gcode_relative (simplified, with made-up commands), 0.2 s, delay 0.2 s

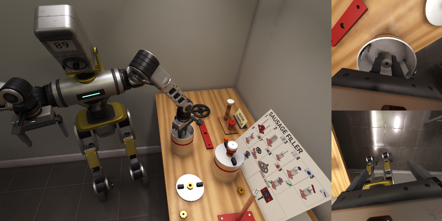R 296 -171 362, 0 0 -100, 0 -100 0, 110. L 278 379 118, 0 0 -100, 41 -91 0, 25. Base. Camera 864 66 891, -69 26 -67, 37 93 -1

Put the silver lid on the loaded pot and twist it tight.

T2 G91 G1 X0.2 Y-0.2 Z0.9 A0.0 B0.0 C0.0 S49.6
